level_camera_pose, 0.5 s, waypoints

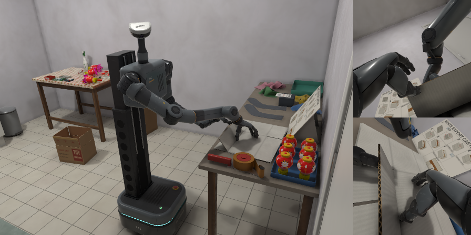R 389 792 1446, 6 100 -6, 95 -4 31, 96, tips 17 -8 122, 29 106 123, 6 106 124, -18 107 121. L 327 707 1543, 66 17 -73, -15 98 10, 46, tips 17 -14 123, 26 -77 125, 6 -77 125, -15 -77 121. Base. Camera 820, -2 40 91, 100 5 0
R597698611506600494595496531096t500500500i500500500m500500500r500500500 L582677636566517427485598510046t500500500i500500500m500500500r500500500 B500500500

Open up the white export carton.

R596703611504600495595498530096t506499500m500500502 L583679635566520428483598511044t499497501 B500500501
